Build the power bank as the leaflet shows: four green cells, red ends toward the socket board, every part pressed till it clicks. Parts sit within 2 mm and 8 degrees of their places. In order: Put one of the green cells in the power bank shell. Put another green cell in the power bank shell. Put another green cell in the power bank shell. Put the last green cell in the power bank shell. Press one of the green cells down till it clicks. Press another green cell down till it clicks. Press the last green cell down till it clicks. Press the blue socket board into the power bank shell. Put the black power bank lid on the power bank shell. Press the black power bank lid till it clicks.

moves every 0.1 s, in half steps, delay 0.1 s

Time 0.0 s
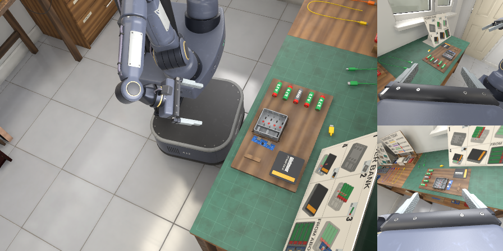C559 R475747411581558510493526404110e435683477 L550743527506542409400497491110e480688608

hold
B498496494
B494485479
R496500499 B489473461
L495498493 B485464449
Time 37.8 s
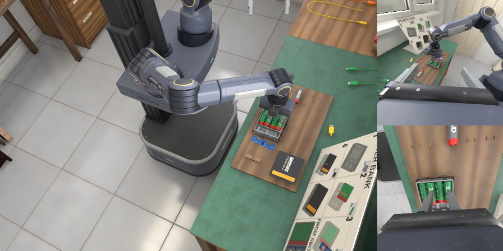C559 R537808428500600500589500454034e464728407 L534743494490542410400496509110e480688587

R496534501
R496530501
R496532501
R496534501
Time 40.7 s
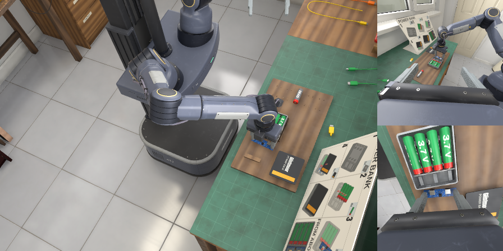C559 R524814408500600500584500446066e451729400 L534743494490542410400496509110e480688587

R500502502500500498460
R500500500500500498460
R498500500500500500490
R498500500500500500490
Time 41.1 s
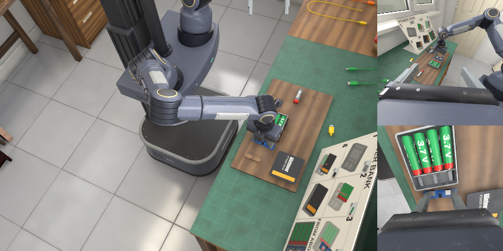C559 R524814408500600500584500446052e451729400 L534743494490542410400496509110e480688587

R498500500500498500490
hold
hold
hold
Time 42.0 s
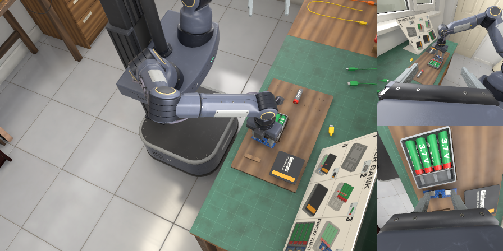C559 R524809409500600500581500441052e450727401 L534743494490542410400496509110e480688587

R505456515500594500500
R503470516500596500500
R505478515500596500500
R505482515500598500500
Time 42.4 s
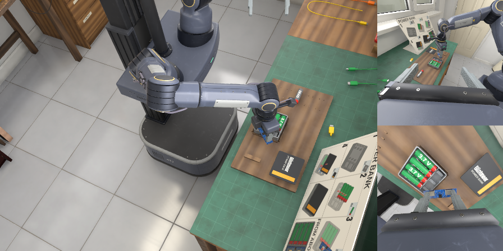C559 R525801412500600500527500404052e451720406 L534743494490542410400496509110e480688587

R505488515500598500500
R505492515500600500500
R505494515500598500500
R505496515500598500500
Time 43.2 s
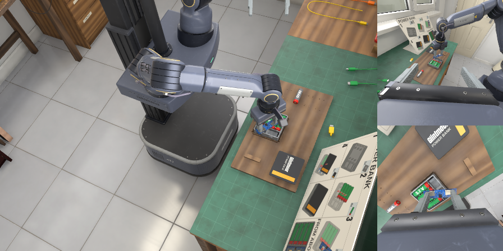C559 R528800418500600500405500468052e456711416 L534743494490542410400496509110e480688587

R504512511500598500500
R502516510500594500500
R499518506500580500500
R499514504500558500500
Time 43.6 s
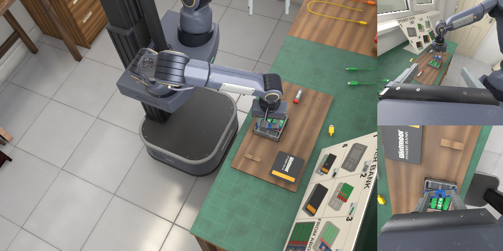C559 R529803420500600500405500533052e459709420 L534743494490542410400496509110e480688587

R500508502500532500500
hold
hold
hold
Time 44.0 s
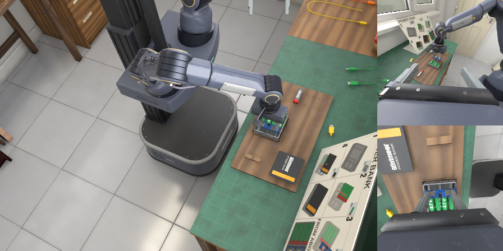C559 R529804420500600500411500546052e460709421 L534743494490542410400496509110e480688587

R495500497
R494504491500500498500
R494508491
R495510493
R495512497
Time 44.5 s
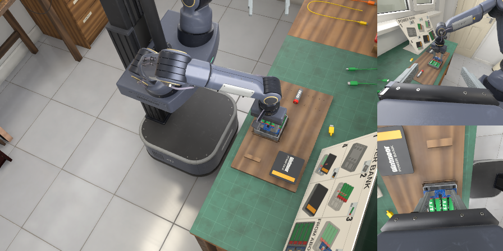C559 R529805419501600500411501546052e459709420 L534743494490542410400496509110e480688587

R496510499
R498510500
R498512502
R500514502
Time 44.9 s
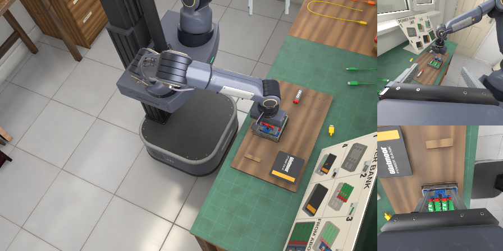C559 R528808418501600500411501546052e460710419 L534743494490542410400496509110e480688587

R498512500
R498506500
R498502500
hold
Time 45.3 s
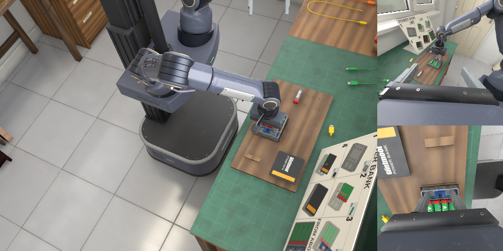C559 R528810418501600500411501546052e461711419 L534743494490542410400496509110e480688587

hold
R498504500
R498512500
R498516500
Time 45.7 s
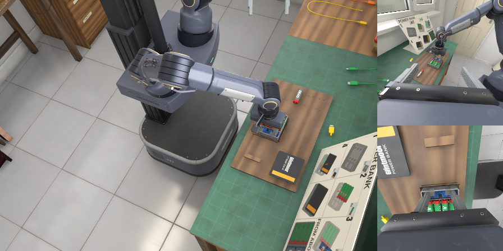C559 R528811418501600500411501546052e461712419 L534743494490542410400496509110e480688587

R498518500
R498524500
R498526500
hold
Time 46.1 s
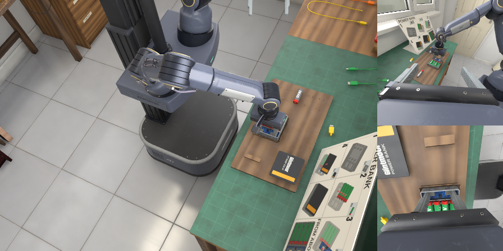C559 R528812418501600499411501546052e462712419 L534743495490542410400497509110e480688587

hold
R498514500
R498504500
R498500500
R498496500500500500510
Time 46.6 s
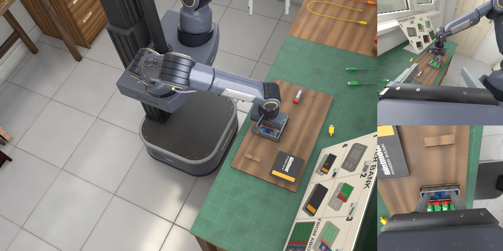C559 R528812418500600500411500546052e462712419 L535743494490542410400496509110e480688587

R498496500500500500507
hold
hold
hold
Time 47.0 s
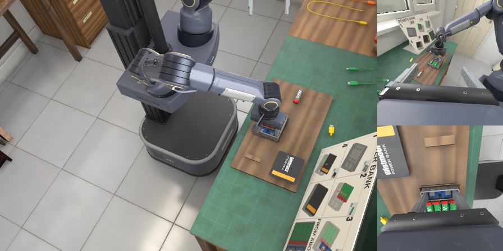C559 R528812418500600499411500546059e461712419 L534743494490542410400496509110e480688587

R498498500
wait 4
R498484500
R498470500500498498500
R502464491499492496500
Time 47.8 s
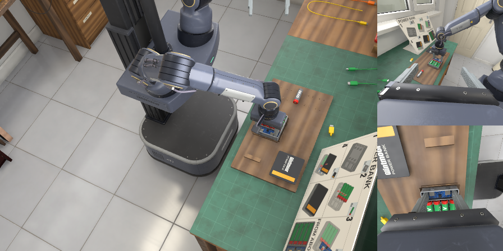C559 R528809418500600500411500546059e460710419 L535743494490542410400496509110e480688587

R505470483497482493540
R512474465489464484540
R516478454484446479540
R518484448479440478540
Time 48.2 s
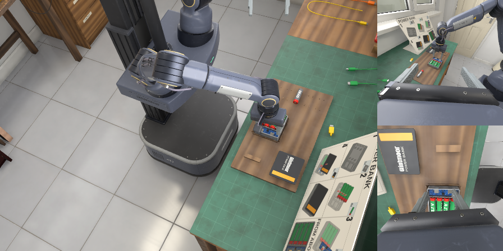C559 R530804413509599495404510528059e455708418 L534743494490542410400496509110e480688587

R520488445475438476540
R518492448471440477538
R518492444468440480500
R518496448464440483500
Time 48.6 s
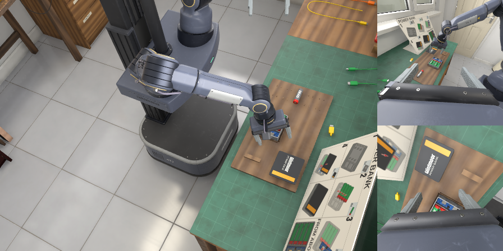C559 R534802401529595485405526480108e448708415 L534743494490542410400496509110e480688587

R520496447462442483500
R519498449460444483500
R517498450457446486500
R514500457453450487500
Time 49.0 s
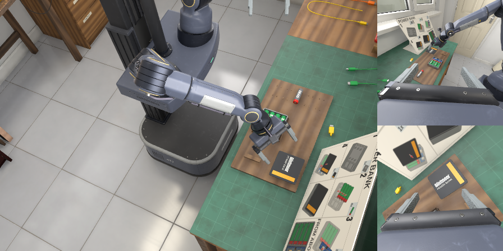C559 R538801391546586477423525441110e445709413 L534743494490542410400496509110e480688587

R513502461451452489500e507498505
R510504476460462492500e511498506
R504504489472474493500e506504497
R502500498485486497500
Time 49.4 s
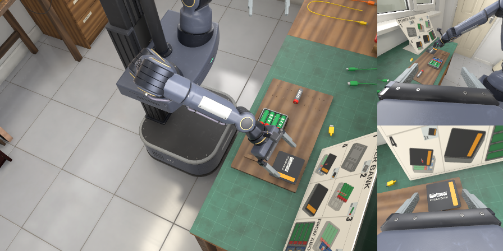C559 R541802383561573469449505414110e446709413 L534743494490542410400496509110e480688587

R500498498
hold
hold
R506510497
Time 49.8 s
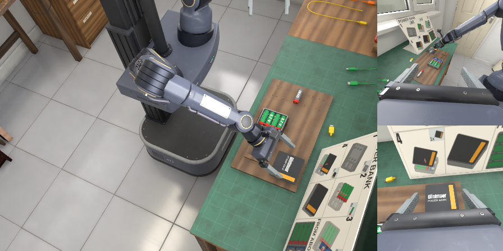C559 R541802383564570468455500411110e446709412 L534743494490542410400496509110e480688587

R513524493
R513530493498500500500
R506526497
R500522498
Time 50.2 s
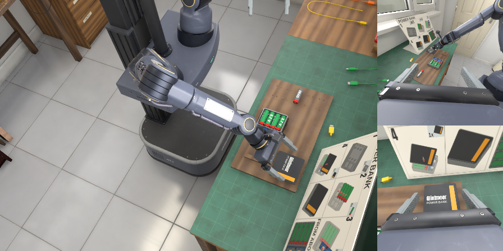C559 R544807382563570468455499411110e448715409 L535743494490542410400496509110e480688587

R500520502
R500514500
R498508502500500500460
R498502500500500500460
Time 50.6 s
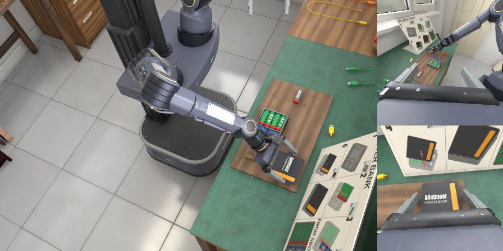C559 R544811382563570467455499411110e448718406 L534743494490542410400496509110e480688587

R498502500500500500460
hold
R498500502500500500460
R498500502500500500490
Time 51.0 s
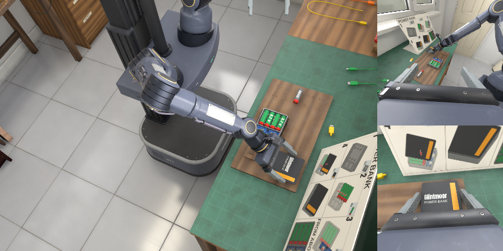C559 R544812382563570468455500411101e448718406 L534743494490542410400496509110e480688587

R498500502500500500490
R498500500500500500490
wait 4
R495480505
R491460514
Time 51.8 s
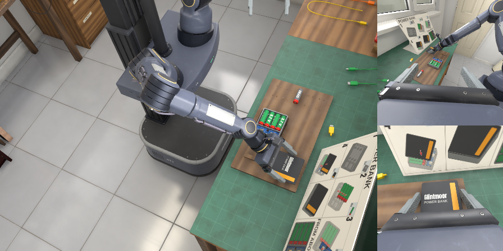C559 R544812382563570468455500411101e448718406 L534743494490542410400496509110e480688587

R479446537
R465446560
R455458572
R452472577
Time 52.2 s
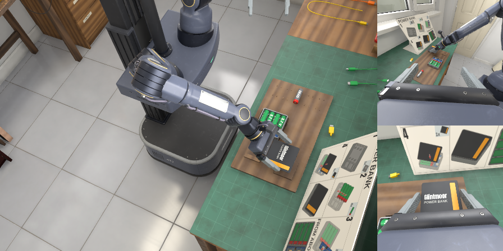C559 R537801392563570467455499411101e442707413 L534743494490542410400496509110e480688587

R449484583
R449494581
R458504565
R472510546
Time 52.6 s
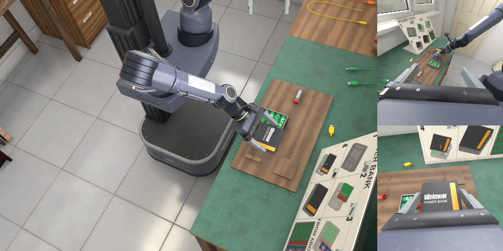C559 R528799407563570467455499411101e436703416 L534743494490542410400496509110e480688587

R486508523
hold
hold
hold
R510500522500502500500
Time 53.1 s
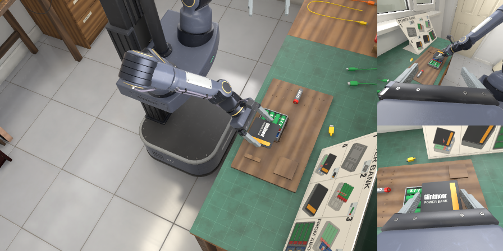C559 R526800411563570468455500411101e435703416 L534743494490542410400496509110e480688587

R523502542
R531508557
R531512555
R527518546
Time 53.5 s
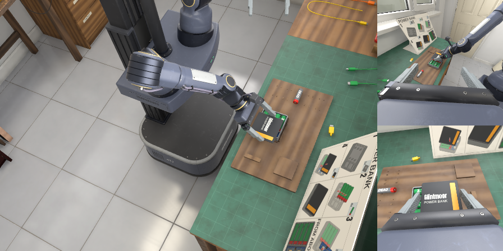C559 R531802419563571467454500411101e444706416 L534743494490542410400496509110e480688587

R519522533
R510522518502500498500
R501516506
R498510500
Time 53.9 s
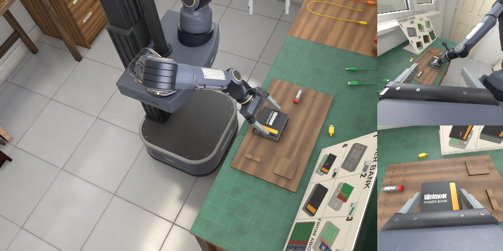C559 R534806425563570467454500411101e450710414 L535743494490542410400496509110e480688587

R498506500500500500510
R498504500
hold
hold
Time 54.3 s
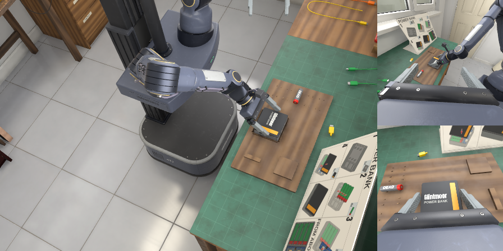C559 R534808425563570467454500411110e451711413 L534743494490542410400496509110e480688587

hold
hold
R498486500
R496478503500500500460
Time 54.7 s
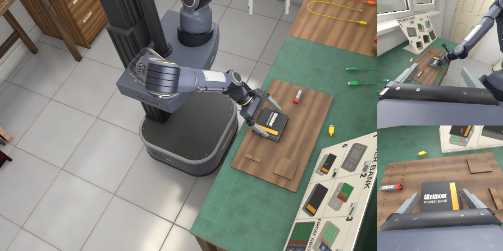C559 R534807425563570467454500411110e451711413 L534743494490542410400496509110e480688587

R496480503500500500460
R498492502500500500460
hold
R500500502500500500463
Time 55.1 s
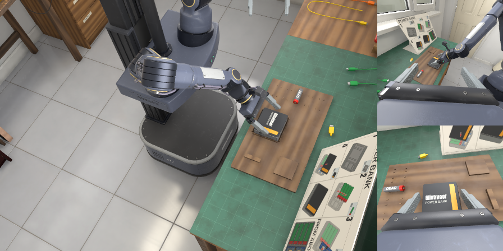C559 R534805425563570467454500411096e449709415 L534743494490542410400496509110e480688587

hold
R498498500
hold
R498500500
R498508500
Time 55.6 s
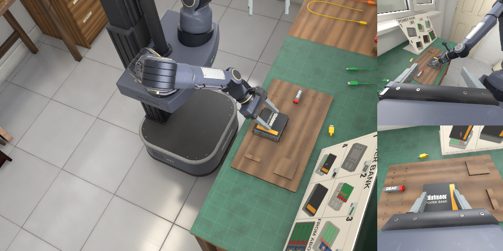C559 R534805425563570467454500411066e450709415 L534743494490542410400496509110e480688587

R498514500
R498516500
R498518500
R498522500
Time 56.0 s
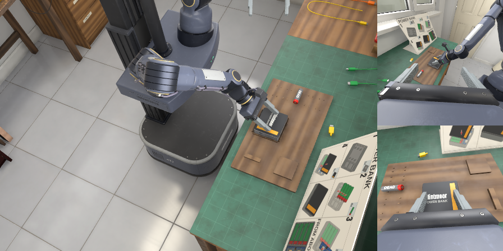C559 R534807425564569467454500411066e451711413 L534743494490542410400497509110e480688587

R498524498
R496524499
hold
R494524499503500506500
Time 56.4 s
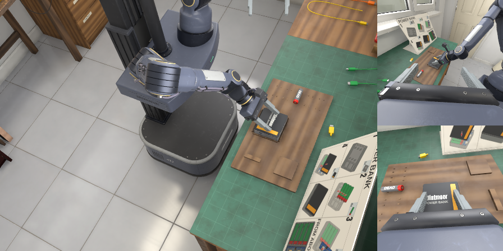C559 R535807425565568466454500411066e452712413 L534743495490542410400497509110e480688587

hold
R494522499
R492506500
R490482502503500506540
R485448507503500504540
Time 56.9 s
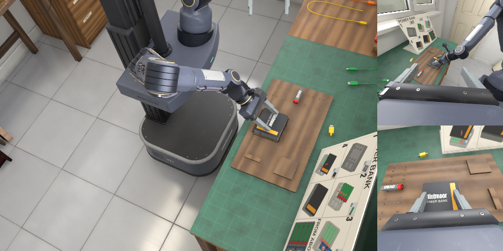C559 R534806426563570467454500411066e450710414 L535743494490542410400496509110e480688587

R476418513500500500540
R465410519500500500540
R461416520500500500540
R467434517500500500528
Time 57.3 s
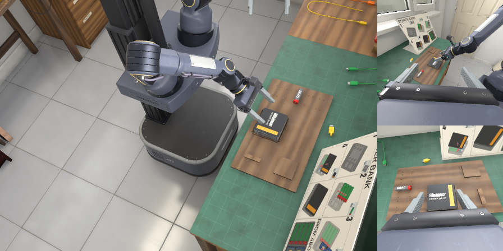C559 R529791428563570467454500411089e440700422 L534743494490542410400496509110e480688587

R474454513
R485476507
hold
hold
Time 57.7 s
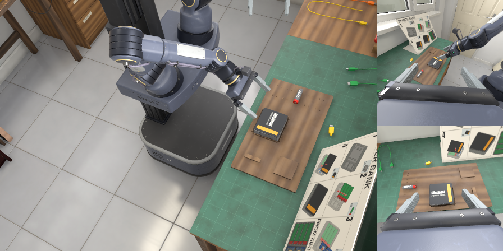C559 R524783431563570467454500411110e429693430 L534743494490542410400496509110e480688587

hold
hold
hold
hold
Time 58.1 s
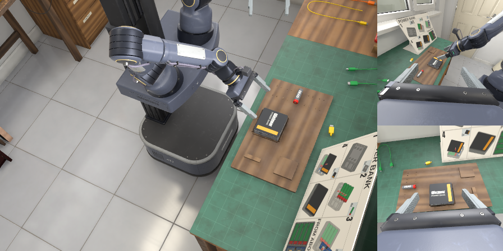C559 R524783430563570467454500411110e429693430 L534743494490542410400496509110e480688587

hold
hold
hold
hold
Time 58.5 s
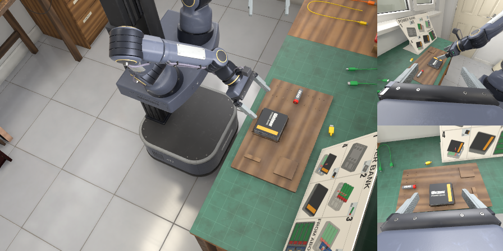C559 R524783430563570467454500411110e429693430 L534743494490542410400496509110e480688587

done
